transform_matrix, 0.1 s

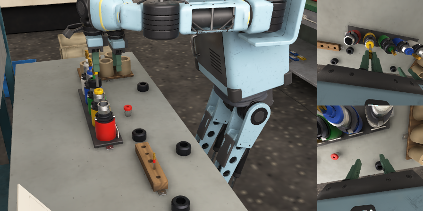R 376 -220 142, 1 0 -100, 0 -100 0, 54. L 492 0 236, 0 0 -100, -6 -100 0, 9. Base. Camera 650 1184 727, -27 -84 -48, -95 31 0
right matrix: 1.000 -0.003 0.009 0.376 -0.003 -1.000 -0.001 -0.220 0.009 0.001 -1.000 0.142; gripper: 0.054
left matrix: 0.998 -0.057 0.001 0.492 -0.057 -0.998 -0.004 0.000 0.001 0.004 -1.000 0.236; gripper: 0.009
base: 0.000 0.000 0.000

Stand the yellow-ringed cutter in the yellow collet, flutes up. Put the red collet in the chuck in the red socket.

right matrix: 1.000 -0.001 0.007 0.376 -0.001 -1.000 0.000 -0.220 0.007 0.000 -1.000 0.142
left matrix: 0.998 -0.057 0.001 0.492 -0.057 -0.998 -0.005 0.000 0.001 0.004 -1.000 0.236; gripper: 0.000
